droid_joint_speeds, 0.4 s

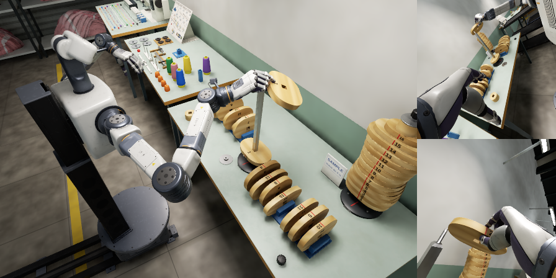R joints 85 93 -68 123 -2 -64 88, 538 -531 512, 80 -48 -35, 24 -28 93, 7, tips 15 33 124, 15 64 125, 7 45 63, -10 43 56, -22 41 51. L joints 7 69 26 130 122 -78 -26, 355 251 333, 12 -32 -94, -32 88 -34, 96, tips 15 12 123, 21 -106 124, 4 -106 125, -13 -107 122, -28 -104 102. Torso joints 592. Base. Camera -110 -998 998, 44 58 -69, 76 -65 -6

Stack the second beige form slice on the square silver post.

[0.20, 0.11, -0.28, 0.07, -0.72, 0.66, 0.68, 1.00, 0.000, 0.000, 0.000, 0.000, 0.000, 0.000, 0.000, 0.000, 0.000, 0.000, 0.000, 0.000, 0.000, 0.000, 0.000, 0.00, 0.00, 0.00, 0.00, -0.01, 0.00, 0.00, 0.00, 0.000, 0.000, 0.000, 0.000, 0.000, 0.000, 0.000, 0.000, 0.000, 0.000, 0.000, 0.000, 0.000, 0.000, 0.000, 0.002, 0.000, 0.000, 0.000]
